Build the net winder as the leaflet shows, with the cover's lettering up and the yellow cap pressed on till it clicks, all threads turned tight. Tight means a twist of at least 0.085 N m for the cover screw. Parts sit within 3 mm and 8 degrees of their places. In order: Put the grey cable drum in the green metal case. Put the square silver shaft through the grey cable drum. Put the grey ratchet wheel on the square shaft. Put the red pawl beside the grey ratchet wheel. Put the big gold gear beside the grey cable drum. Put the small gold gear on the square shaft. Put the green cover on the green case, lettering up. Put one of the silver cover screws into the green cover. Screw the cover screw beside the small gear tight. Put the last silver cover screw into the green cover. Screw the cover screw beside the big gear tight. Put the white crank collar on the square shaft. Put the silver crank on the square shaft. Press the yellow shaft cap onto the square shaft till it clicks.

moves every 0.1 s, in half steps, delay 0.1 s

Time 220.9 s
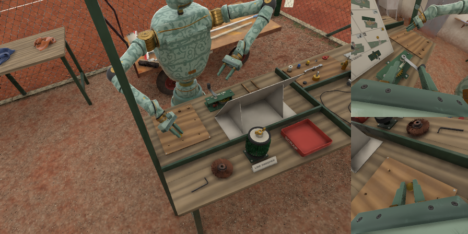C547 R473747443558574467451500413019e391677504 L544721521438549439427493569051e619654599

R521488526500496500500 L521496496506490496500e501494513
R520488526500496500500 L521494496505492498500e501496513
R521488526501496498500 L520492498503492497500e502496516
R523490529501496498500 L522494499506490496503e502500516
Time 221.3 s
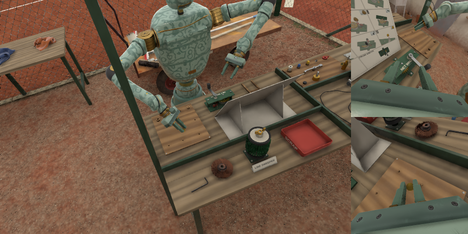C547 R478745448559574468453500412019e391676504 L549720520443553437423492563051e620653602

R532484542500494500500 L535492495509486493500e500498520
R544478555500490500500 L548490494510480491500e503494529
R554476568500490500500 L556490495513478490503e501494529
R563474578500488500500 L565490495515474489500e501492529
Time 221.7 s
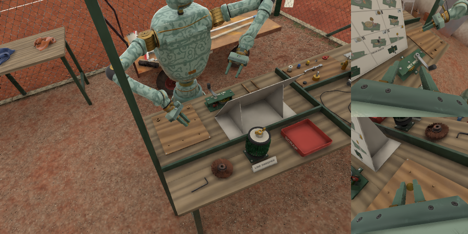C547 R484742456561574471457500410019e392675504 L556719519452559435417493555054e620652606

R568474585500488500500 L572490493517470490500e500494526
R571472588502486501500 L577490493518470488500e503500525
R571474590502486501500 L576492495518470488500e505512519
R571476590500486500500 L576498495518470488500e504512510
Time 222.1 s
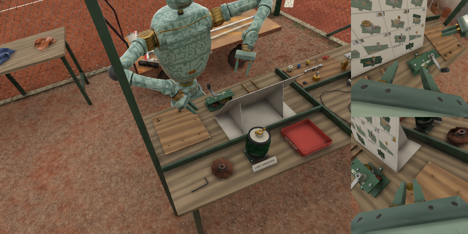C547 R501736475563575478466500406019e400673500 L573717518473571435406495534057e621652613

R572480591500488500500 L567502496515472489500e504514502
R571484588500488500500 L549506497510480491500e502512496
R568486585501488498500 L531506498507488494500e502506496
R558496574501488498500 L513504501503494497500e500502496
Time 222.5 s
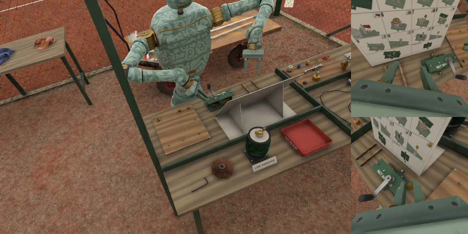C547 R516732494564575483475500403019e413673495 L585717517489579439401499516057e621654613

R542504555500492500500 L502500501
R522510531500496500500
R508508512
R501504503
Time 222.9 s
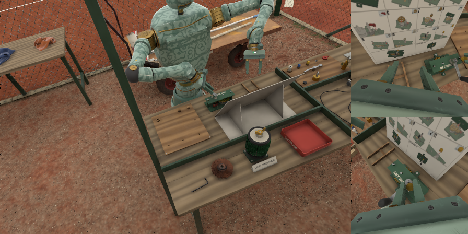C547 R524733503565574486480500402019e420675493 L586718517491579440401499515057e621654613

hold
R499500502
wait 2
R504500500
R509500499
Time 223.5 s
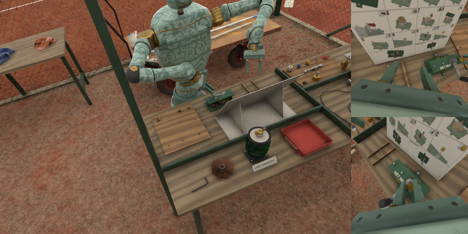C547 R524733504566574487480500402019e421675493 L586718517491579440401499515057e621654613

R515502500
R520504500
R519502501
R513500501
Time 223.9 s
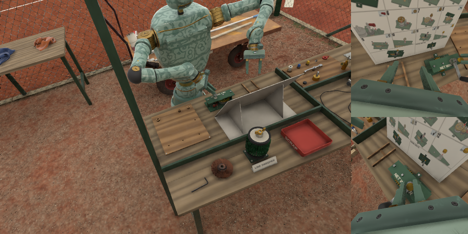C547 R528734503565574487480500402019e425676493 L586718517491579440401500515057e621654613

R506500500
hold
hold
hold
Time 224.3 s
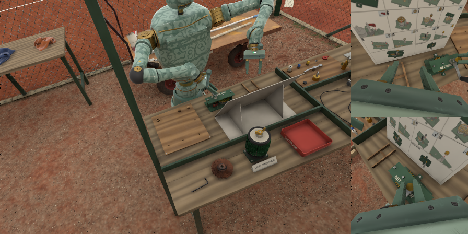C547 R529734503566574486480500402019e425676493 L586718517491579440401499515057e621654613

R499500502
R497504501
R497508501
R500508500
R500508500
R501506498
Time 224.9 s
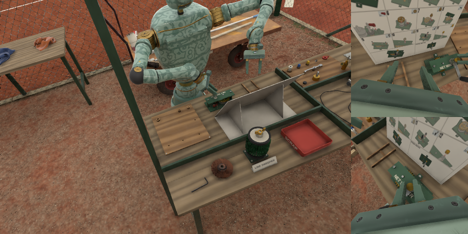C547 R529736503566574486480500402019e425678493 L586718517491579440401499515057e621654613

R502502496
R501500498
hold
hold
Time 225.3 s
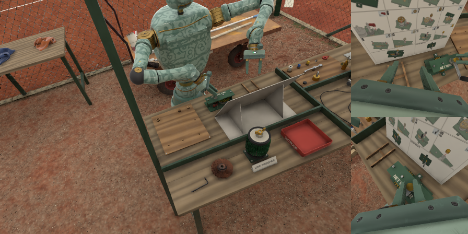C547 R529736503566574487480500402019e425678493 L586718517491579440401500515057e621654613

R500504500
R500508500
R500510500
R500514500e503500499
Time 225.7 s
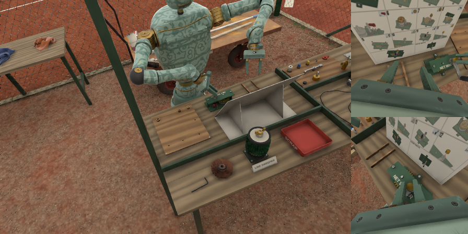C547 R530737503566574486480500402019e425679493 L586718517491579440401500515057e621654613

R498518499501500503500
R498520499
hold
hold
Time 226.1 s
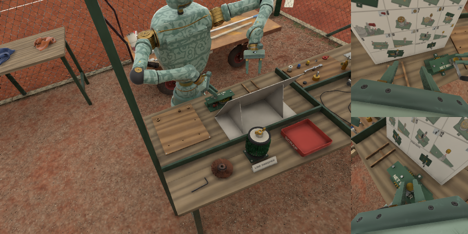C547 R530737503566573486480499402019e425678493 L586718517491579440401500515057e621654613

hold
hold
R500516500
R500518500
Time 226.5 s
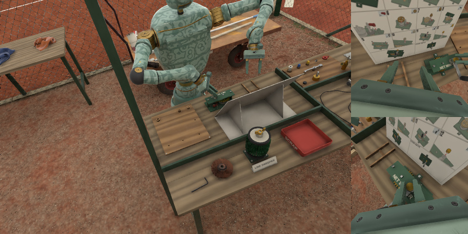C547 R530738503566574486480499402019e426678493 L586718517491579440401500515057e621654613

R497518501
R497520501
hold
hold
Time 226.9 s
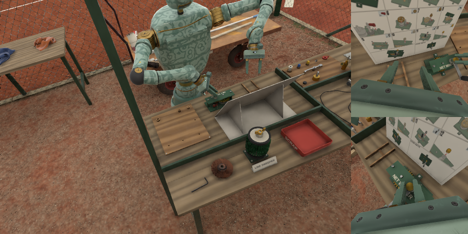C547 R530738503567573486480499402019e425679493 L586718517491579440401500515057e621654613

hold
R499510502
R500500500503500503510
R500500500501500503507
L500498500
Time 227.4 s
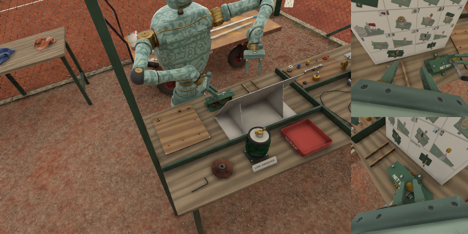C547 R530738503566574486480500402029e426678493 L586718517491579440401499515057e621654613

R499488502
R499476502
R498476504
R498482506
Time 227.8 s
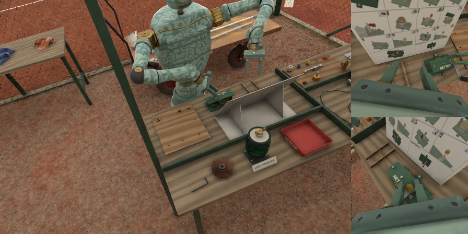C547 R530735503566574486480499402026e426676492 L586718517491579440401500515057e621654613

R498488506
hold
hold
R500500500500500500474
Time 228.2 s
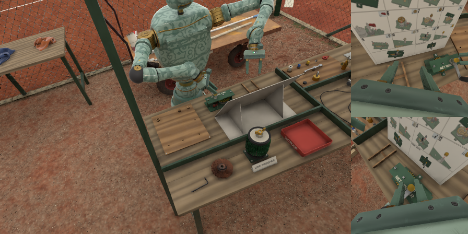C547 R529733504565574486480499402026e425675492 L586718517491579440401499515057e621654613

hold
hold
hold
hold
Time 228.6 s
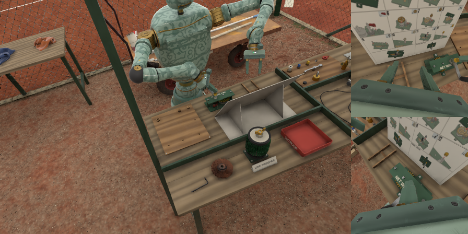C547 R529733504565574486480500402000e426675492 L586718517491579440401499515057e621654613

hold
R498502499
R497504501499500497500
R497508501
R500510500
R500510500
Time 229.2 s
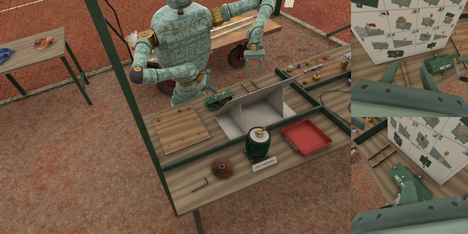C547 R529735503566573486480499402000e425677493 L586718517491579440401500515057e621654613

R499512502
R498516499500500500500
R498520499
R498526499
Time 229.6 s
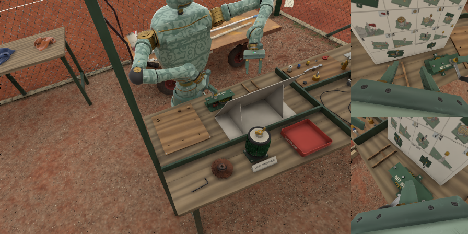C547 R529735504568572486481499402000e425678493 L586718517491579439401500515057e621654613

R498530499
R498534499
R497538501
R497542501e509512499
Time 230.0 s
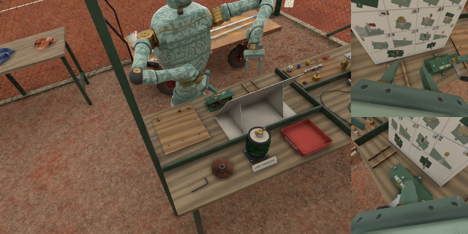C547 R529735504569571485481498402000e424680493 L586717517491579439401500515057e621654613

R502502496500500500500
hold
hold
hold
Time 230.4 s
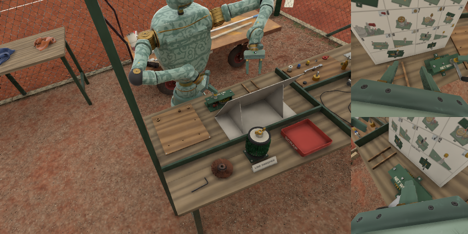C547 R530735503570570485481498402000e423679493 L586718516491579440401499515057e621654613

hold
hold
hold
R498500504501500503500
R498496504502500505500
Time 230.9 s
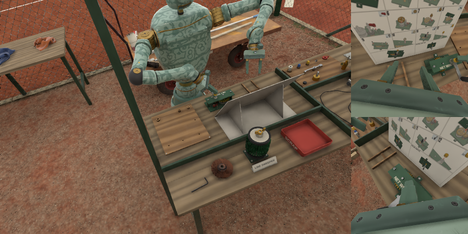C547 R530735503569570485481498402000e424679493 L586718517491579440401499515057e621654613

R498490506504500506500
R497484503502500505500
R497484503503502503500
R497488503503502503500
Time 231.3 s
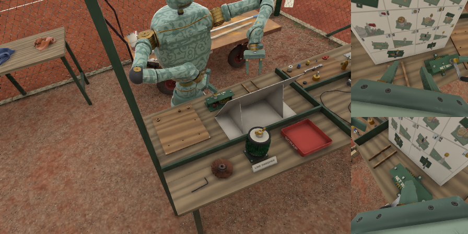C547 R529733504567573486481499402000e425676493 L586718517491579440401499515057e621654613

R499494502
hold
R500500500
hold
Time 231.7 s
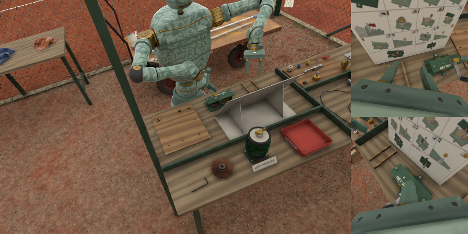C547 R529731504566574486480500402000e425675492 L586718517491579440401499515057e621654613

R500498500
R498488499
R494476500500500500514
R475462492499504502500
R454452481501510503528
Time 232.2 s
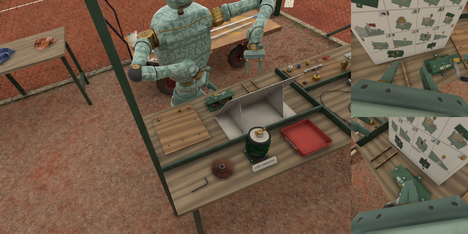C547 R528728503566574486480500402013e424673493 L586718517491579440401499515057e621654613

R428454470501514503500
R410462462502516505513e410468523
R399472457502516505500e404472533
R397482455502518505514
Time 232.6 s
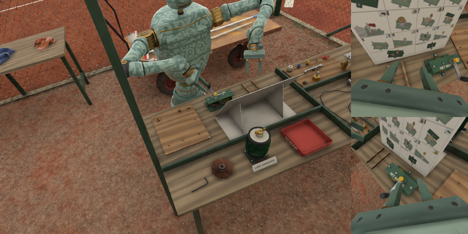C547 R512719497562576480470500405041e410667496 L586718517490579440401499515057e621654613

R399492456502518505500
R404502460502516505500
R428508470500512504500
R454510481500508504500
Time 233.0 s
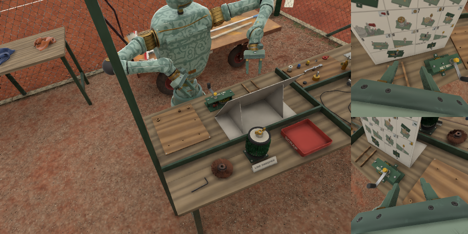C547 R491718488557578474458500409055e390666505 L586718517490579440401499515057e621654613

R480506491
R494502498
R500500500500502500500
R500500500
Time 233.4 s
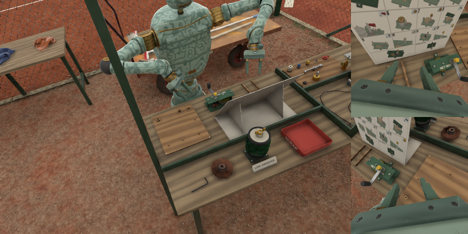C547 R487719486555579473456500410055e386666508 L586718517491579440401499515057e621654613

hold
hold
hold
hold
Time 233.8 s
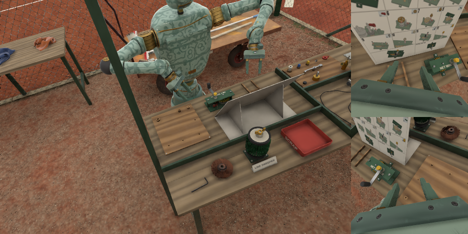C547 R488719486555579472455500410055e386667508 L586718517491579440401499515057e621654613

hold
hold
hold
hold
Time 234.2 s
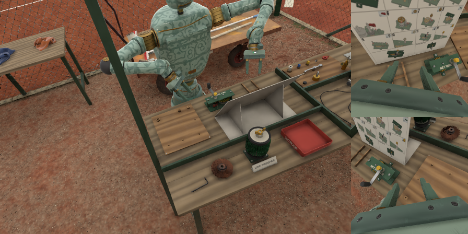C547 R488719486555579472455500410055e386667508 L586718517491579440401499515057e621654613

done
